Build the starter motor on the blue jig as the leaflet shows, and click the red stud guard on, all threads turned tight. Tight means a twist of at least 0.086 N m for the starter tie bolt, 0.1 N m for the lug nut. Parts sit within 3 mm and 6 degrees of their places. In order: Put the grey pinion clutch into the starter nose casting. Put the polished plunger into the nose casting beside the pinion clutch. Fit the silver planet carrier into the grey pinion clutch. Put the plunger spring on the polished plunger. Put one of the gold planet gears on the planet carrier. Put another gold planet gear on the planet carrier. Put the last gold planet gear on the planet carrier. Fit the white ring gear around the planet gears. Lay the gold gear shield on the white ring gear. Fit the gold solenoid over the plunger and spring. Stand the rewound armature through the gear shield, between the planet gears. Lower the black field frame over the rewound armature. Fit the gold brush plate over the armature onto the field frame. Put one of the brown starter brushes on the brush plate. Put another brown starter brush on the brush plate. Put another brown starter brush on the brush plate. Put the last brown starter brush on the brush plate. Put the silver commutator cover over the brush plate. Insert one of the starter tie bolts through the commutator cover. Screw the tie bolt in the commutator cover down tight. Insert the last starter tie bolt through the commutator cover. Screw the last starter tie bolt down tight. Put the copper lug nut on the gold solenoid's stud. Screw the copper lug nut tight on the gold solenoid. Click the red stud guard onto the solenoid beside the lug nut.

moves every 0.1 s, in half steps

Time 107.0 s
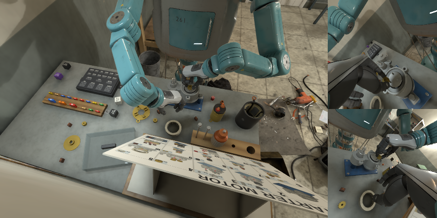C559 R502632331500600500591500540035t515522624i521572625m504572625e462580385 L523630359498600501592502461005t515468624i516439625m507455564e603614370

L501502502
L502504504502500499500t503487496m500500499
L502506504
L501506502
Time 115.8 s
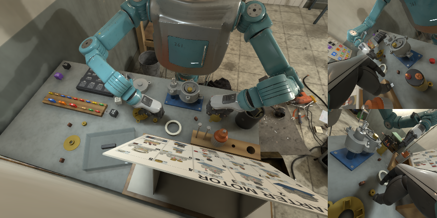C559 R484652336502600500596498472019t515523625i515571625m506543574e419614397 L545632326501600500596500472014t515474624i515432625m507457574e613621353

R500536500t500503499i500497500e499508503
R500538500t500507499m500500499
R498534501t500501500i500501500m500501500
R498526501t500502500i500497500m500501500
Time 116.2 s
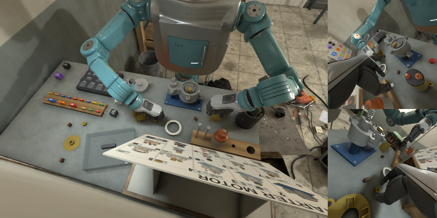C559 R484659336502600500596498472015t515526624i515570625m506544574e419616398 L545632326501600500596500472014t515474624i515432625m507457574e613621353

R500516500t500510498i501489498m500500498
R502508499t500499500i500498500m500499500
hold
Rt500494501i499505501
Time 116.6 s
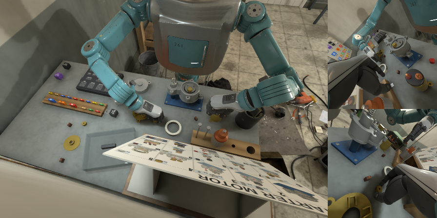C559 R484661336501600499596498472013t515527624i515567625m506543574e419617398 L545631326501600500596500472014t515474624i515432625m507457574e613621353

hold
Rt500500501i499500500
Rt500505500i500495500
Rt500506500
Rt500506500i501495500
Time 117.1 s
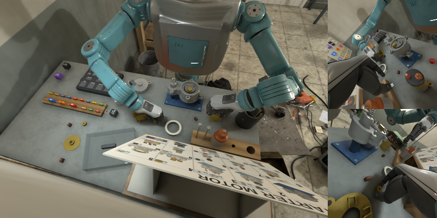C559 R484661336502600499596498472009t515530624i515564625m506543574e419617398 L545632326501600500596500472014t515474624i515432625m507457574e613621353

Rt500505500i501495500
Rt500500499i500497500
Rt500504499i500495499
Rt501509497i501491497m500500497
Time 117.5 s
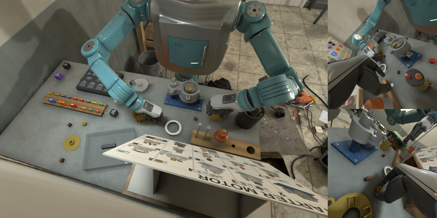C559 R484661336502600499596498472007t515530624i515562626m506543574e419617398 L545632326501600500596500472014t515474624i515432625m507457574e613621353

Rt501514496i502488496
R500490500500498500500m500500497
R501474502500494500500t502514496i502488496m500500497
R508448507500484500500m500500497
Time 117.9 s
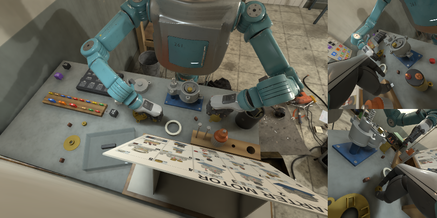C559 R484658336502600499597498474005t514532624i516561625m506543570e419616398 L545632326501600500596500472014t515474624i515432625m507457574e613621353

R520424517500470500500m500500497
R538410530500458500500m500500497
R556410544500452500500
R571418556500448500500m500500497
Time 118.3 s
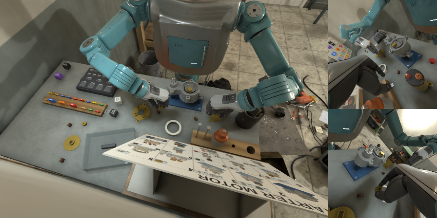C559 R492642342502600499600498500005t514532624i516561625m506543567e423609392 L545632326501600500596500472014t515474624i515432625m507457574e613621353

R579430563502448499500e545464460
R584442568502448499500
R585452571501450502500m500501498
R584468568500454500500
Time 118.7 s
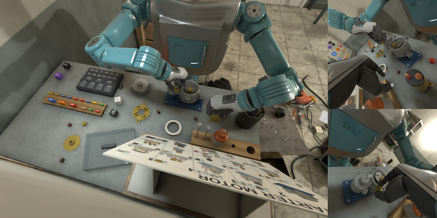C559 R511628358501600500591499541005t515532624i516561625m507544564e434603384 L545632326501600500596499472014t515474624i515432625m507457574e612621353

R576484562500458500500
R555504546502466499500
R534520528502476499500
R515520512502488499500
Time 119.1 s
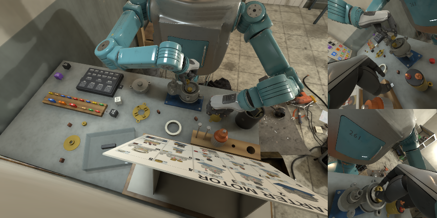C559 R521629366501600501581498559005t515532624i516561625m507544563e444604380 L545632326501600500596500472014t515474624i515432625m507457574e613621353

hold
R500502500t503513496m500501499
hold
hold
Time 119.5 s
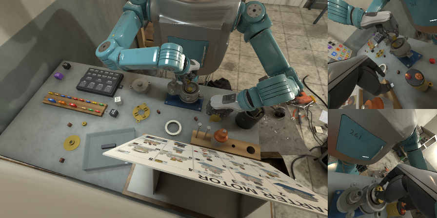C559 R521630366501600501580498560006t515532624i516561625m507545562e445605380 L545632326501600500596500472014t515474624i515432625m507457574e613621353

hold
R500502500497500499500
R503504501
R502506499
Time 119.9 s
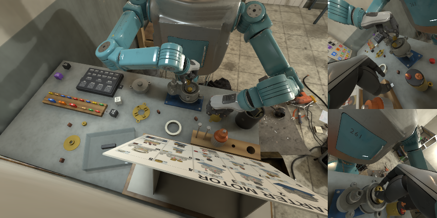C559 R521630366502600500580499560006t515532624i516561625m507545562e444605380 L545632326501600500596500472014t515474624i515432625m507457574e613621353

R502508499
R500508500
R500506500
R500504500
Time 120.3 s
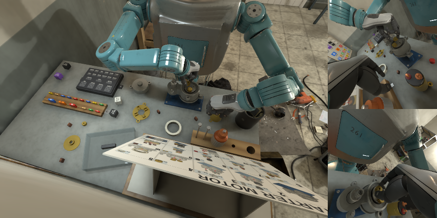C559 R522632366502600500580499560006t515532624i516561625m507545562e444606380 L545632326501600500596500472014t515474624i515432625m507457574e613621353

R500506500
R500510500
R500510500
R500508500
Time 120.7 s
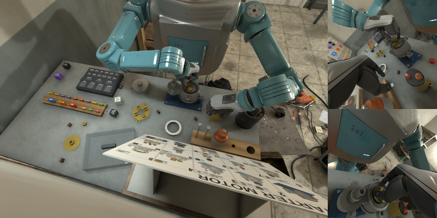C559 R522634366502600500580498560006t515532624i516561625m507545562e444607380 L545632326501600500596500472014t515474624i515432625m507457574e613621353

R500508500
R500506500
R500504500t503513496e496496502
hold
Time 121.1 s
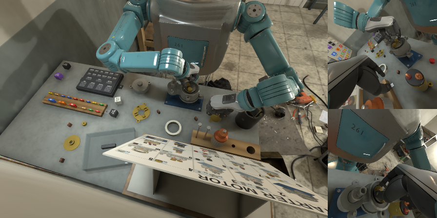C559 R522635366502600500580498560006t516532624i516561625m507545562e444607380 L545631326501600500596500472014t515474624i515432625m507457574e613621353

hold
R500502500
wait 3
Rt502507498i501493498
Rt500501500i500499500
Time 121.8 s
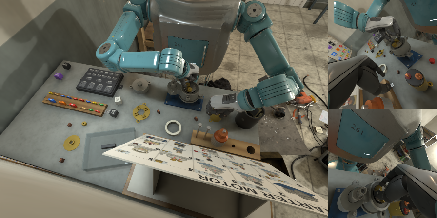C559 R522635366502600500580498560006t516532624i516561625m507545562e444607380 L545632326501600500596500472014t515474624i515432625m507457574e613621353

Rt500499500i500501500
Rt500499500i500502500
Rt500498500i500502500
Rt500497500i500502500
